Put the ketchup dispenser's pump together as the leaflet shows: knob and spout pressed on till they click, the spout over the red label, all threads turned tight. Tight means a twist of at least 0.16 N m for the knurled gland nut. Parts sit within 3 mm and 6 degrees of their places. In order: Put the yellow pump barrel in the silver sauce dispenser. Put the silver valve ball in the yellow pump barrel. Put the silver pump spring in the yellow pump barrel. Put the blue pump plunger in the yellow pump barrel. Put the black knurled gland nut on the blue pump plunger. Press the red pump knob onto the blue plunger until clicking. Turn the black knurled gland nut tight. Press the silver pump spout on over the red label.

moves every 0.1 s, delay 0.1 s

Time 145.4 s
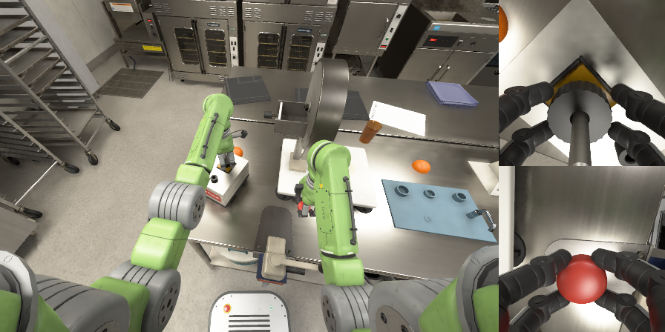C553 R548651325500600500502500400015t519485646i518515646m482517645r482483646e551615253 L478653375500600500539500408046t518531646i518469646m482469646r482531647e463597299 E500553

Ri505481493m506474486r506523491
Ri505481493m506474486r506523491
Ri505481493m506474486r506523491
Ri505481493m506474486r506523491 Lt500495500i500504500m500504500r500495500
Ri505481493m506474486r506523491
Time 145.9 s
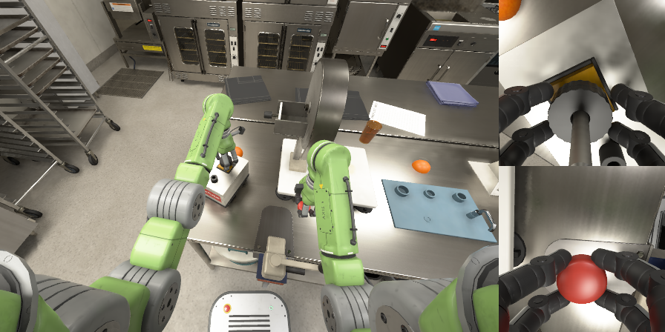C553 R548651325500600500502500400015t519485646i518515646m482517645r482483646e551615253 L478653375500600500553500415046t518531646i518469646m482469646r482531647e463596299 E500553

Ri505481493m506474486r506523491 Li500504500m500504500r500495500
Ri505481493m506474486r506523491 Lt500495500i500504500m500499500r500495500
Ri505481493m506474486r507523491 Li500499500m500499500r500495500
Ri505481493m506474486r507523491 Lt500501500i500499500r500495500
Ri505481493m506474486r507523491 Lt500497499i500507499m500507499r500494498
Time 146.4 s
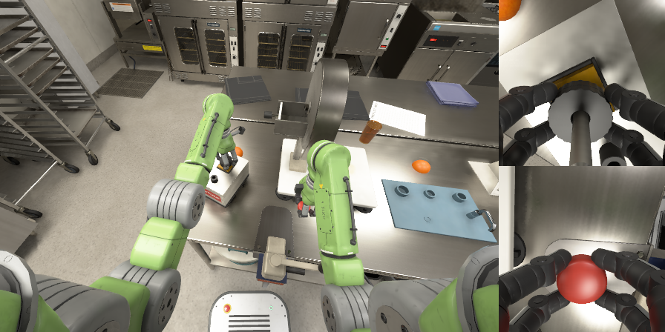C553 R548651325500600500502500400015t519485646i518515646m482517645r482483646e551615252 L478653375500600500553500415037t518525647i518472647m482471646r482525647e463596299 E500553

Ri505481493m506474486r507523491 Lt500493497i500515496m500514497r500490496
Ri505481493m506474486r507523491 Lt500492498i500514497r500489496
Ri505481493m506474486r507523491 Li500511497
Ri505481493m506474486r507523491 L500500498500504500500m500510497r500488496
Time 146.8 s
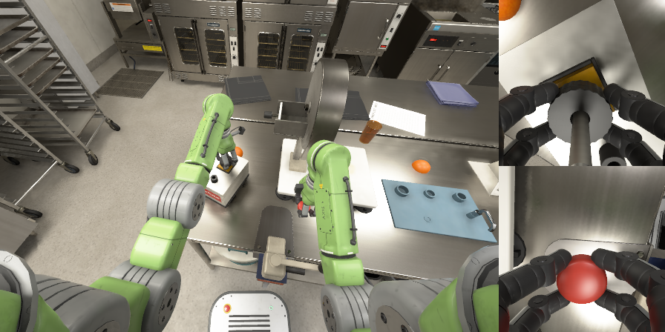C553 R548651325500600500502500400015t519485646i518515646m482517645r482483646e551615253 L478653375500600500553500415035t518524646i518474646m482473646r482523646e463596299 E500553

Ri505481493m506474486r507523491 L500501498500511500500t500492498
Ri505481493m506474486r507523491 L500502498500524500500
Ri505481493m506474486r507523491e500499501 L500502498500539500500i500512497m500511497e500511502
Ri505481493m506474486r507523491 L500501499500549500500t500491498i500514497m500513497r500486496
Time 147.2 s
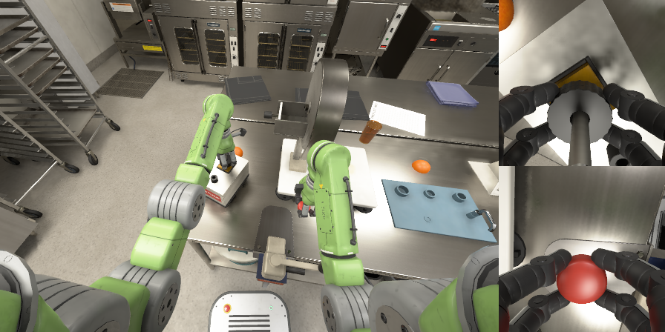C553 R548651325500600500502500400015t519485646i518515646m482517645r482483646e551615253 L478653375500600500536500407035t519524646i518473646m482473646r482523646e463597299 E500553

Ri505481493m506474486r507523491 L500501499500552500500t500490497i500516496m500516496r500485496
Ri505481493m506474486r507523491 L500501499500552500500r500484495
Ri505481493m506474486r507523491 L500501499500552500500
Ri505481493m506474486r507523491 L501501498499552500500
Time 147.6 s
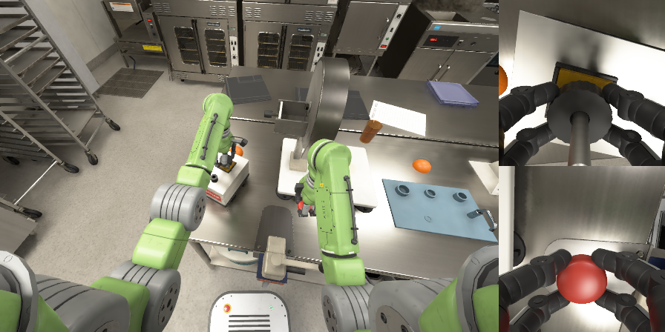C553 R548650325500600500502500400015t519485646i518515646m482517645r482483646e551614253 L478652375500600500462500407034t519523646i518474646m482473646r482523646e464600300 E500553

Ri505481493m506474486r507523491 L501501498499552500500
Ri505481493m506474486r507523491 L501501498500552500500
Ri505481493m506474486r507523491 L501501498500552500500
Ri505481493m506474486r507523491 L501501498500553500500
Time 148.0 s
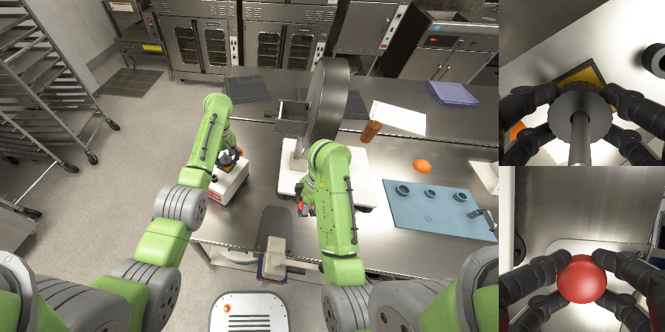C553 R548650325500600500502500400015t519485646i518515646m482517645r482483646e551614252 L478652375500600500408500461034t519524646i518474646m482474646r482523646e464603300 E500553

Ri505481493m506474486r507523491 L501501497500552500500
Ri505481493m506474486r507523491 L501501497500552500500
Ri505481493m506474486r507523491 L501501497500552500500
Ri505481493m506474486r507523491 L501501497500552500500
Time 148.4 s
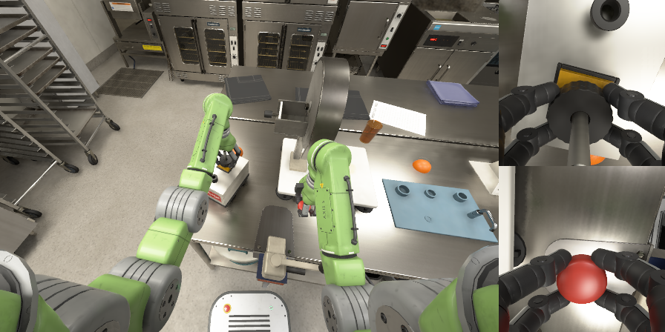C553 R548650325500600500502500400015t519485646i518515646m482517645r482483646e551614252 L478652375500600500407500538034t519524646i518474646m482474646r482523646e464606300 E500553

Ri505481493m506474486r507523491 L501500497500553500500
Ri505481493m506474486r507523491 L501500497499552500500
Ri505481493m506474486r507523491 L500500497499552500500
Ri505481493m506474486r507523491 L500500497500553500500
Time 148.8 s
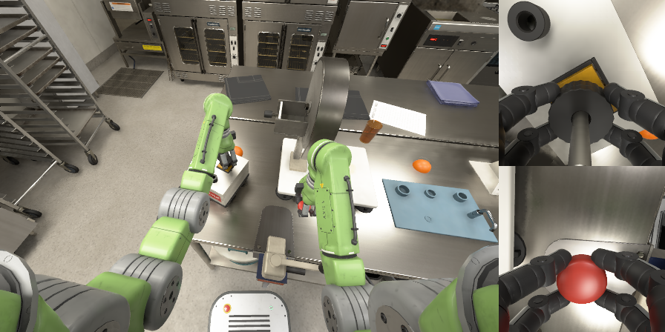C553 R548650325500600500502500400015t519485646i518515646m482517645r482483646e551614252 L478652375500600500461500592034t519524646i518475646m482474646r482523646e464609301 E500553

Ri505481493m506474486r507523491 L500500497500552500500
Ri505481493m506474486r507523491 L500500497500552500500
Ri505481493m506474486r507523491 L500500497500552500500
Ri505481493m506474486r507523491 L500500497500540500500
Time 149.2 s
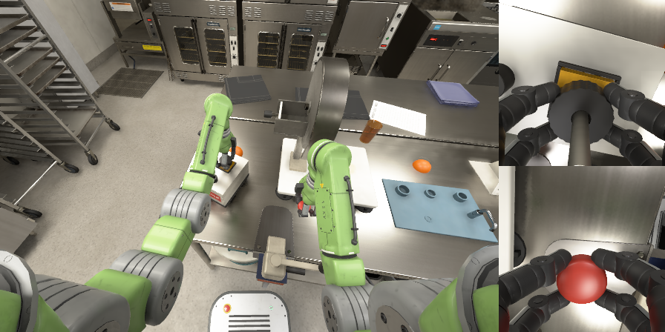C553 R548650325500600500502500400015t519485646i518515646m482517645r482483646e551614252 L478652375500600500538500592034t519524646i518475646m482474646r482523646e464611302 E500553

Ri505481493m506474486r507523491 L499500497500520500500
Ri505481493m506474486r507523491
Ri505481493m506474486r507523491
Ri505481493m506474486r507523491
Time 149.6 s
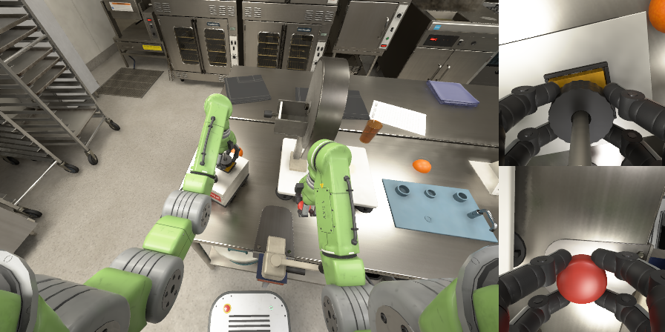C553 R548650325500600500502500400015t519485646i518515646m482517645r482483646e551614252 L478652375500600501569500572034t519524646i518475646m482474646r482523646e464613302 E500553

Ri505481493m506474486r507523491 Lt500494498i500508498m500507498r500491498
Ri505481493m506474486r507523491 Lt501500500i500501500m500501500r500499500
Ri505481493m506474486r507523491 Lt500501500i500499500m500499500r500501500
Ri505481493m506474486r507523491 Lt500501500i500498500m500498500r500501500
Ri505481493m506474486r507523491 Lt499501500i500498500m500497500r500501500
Ri505481493m506474486r507523491 Lt500502500i500497500m500497500r500502500
Ri505481493m506474486r507523491 Lt500503500i500496500r500503500
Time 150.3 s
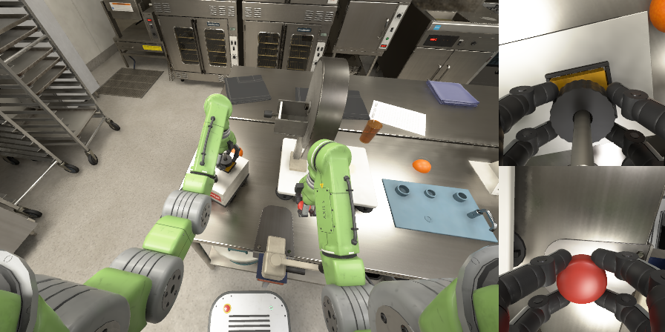C553 R548650325500600500502500400015t519485646i518515646m482517645r482483646e551614252 L478652375500600500569500572039t519527647i518473646m482473646r482526647e464613302 E500553

Ri505481493m506474486r507523491 Lt500503500i500498500
Ri505481493m506474486r507523491
Ri505481493m506474486r507523491 Lm500499500r500502500
Ri505481493m506474486r507523491 L500498499500496500500t499500500i500499500
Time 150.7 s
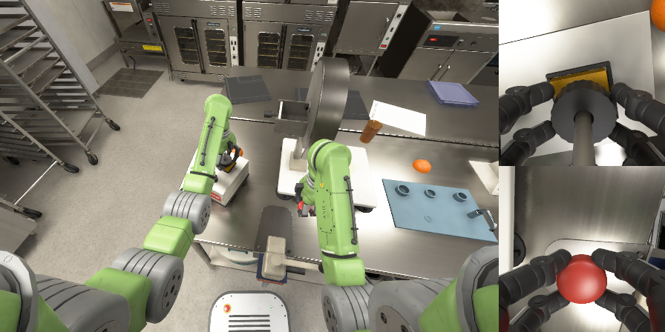C553 R548650325500600500502500400015t519485646i518515646m482517645r482483646e551614252 L478653375500600500569500572045t519531647i518470646m482471646r482529647e464613302 E500553

Ri505481493m506474486r507523491 L500498499500488500500
Ri505481493m506474486r507523491 L500499499500476500500
Ri505481493m506474486r507523491 L500499499500461500500
Ri505481493m506474486r507523491 L500499498500451500500
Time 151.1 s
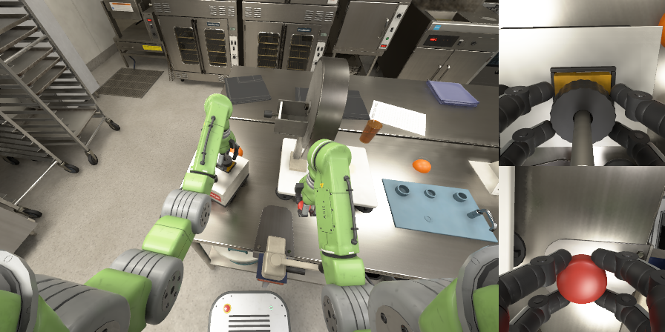C553 R548650325500600500502500400015t519485646i518515646m482517645r482483646e551614252 L478652375500600500547500588046t518531647i518469646m482470646r482530647e464612302 E500553

Ri505481493m506474486r507523491 L499499498500449500500
Ri505481493m506474486r507523491 L499499499500449500500
Ri505481493m506474486r507523491 L500499499500449500500
Ri505481493m506474486r507523491 L500499499500448500500
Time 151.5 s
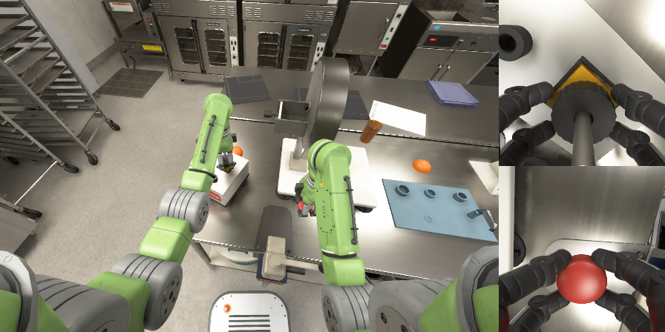C553 R548650325500600500502500400015t519485646i518515646m482517645r482483646e551614252 L478652375500600500471500596046t518531647i518469646m482470646r482531647e464608301 E500553

Ri505481493m506474486r507523491 L500499499500448500500
Ri505481493m506474486r507523491 L499499499500449500500e500496499
Ri505481493m506474486r507523491 L499500498500449500500
Ri505481493m506474486r507523491 L500500498500449500500
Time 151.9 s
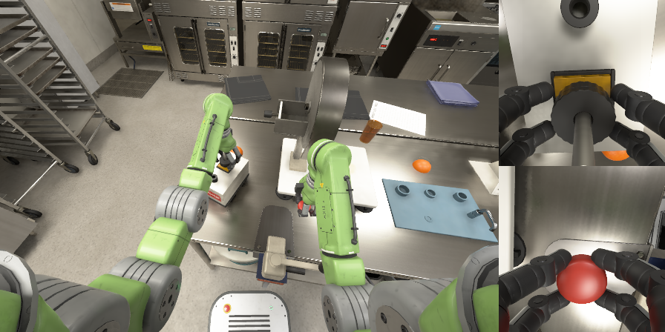C553 R548650325500600500502500400015t519485646i518515646m482517645r482483646e551614252 L478652375500600500412500548046t518531647i518469646m482470646r482531647e464605301 E500553

Ri505481493m506474486r507523491 L500499499500449500500
Ri505481493m506474486r507523491 L500498499500448500500
Ri505481493m506474486r507523491 L499499499500448500500
Ri505481493m506474486r507523491 L500500499500449500500
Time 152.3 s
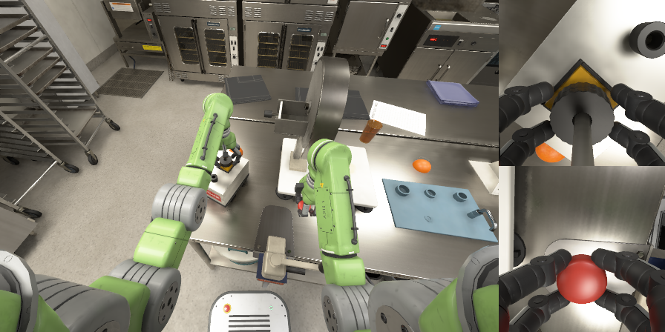C553 R548650325500600500502500400015t519485646i518515646m482517645r482483646e551614252 L478652375500600500404500471046t518531647i518469646m482470646r482531647e463601300 E500553

Ri505481493m506474486r507523491 L500499499500449500500
Ri505481493m506474486r507523491 L500499499500449500500e500494500
Ri505481493m506474486r507523491 L499499498500448500500
Ri505481493m506474486r507523491 L499499498500448500500
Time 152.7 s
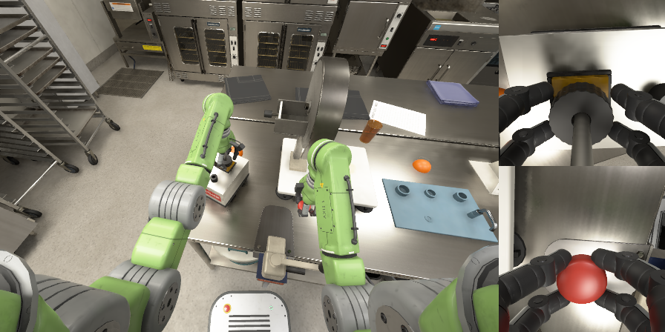C553 R548650325500600500502500400015t519485646i518515646m482517645r482483646e551614252 L478652375500600500453500412046t518531647i518469646m482470646r482531647e463598300 E500553

Ri505481493m506474486r507523491 L499499499500449501500
Ri505481493m506474486r507523491 L500499499500449501500e501498501
Ri505481493m506474486r507523491 L500499499501449500500e500503501
Ri505481493m506474486r507523491 L500500498501449500500e500503500
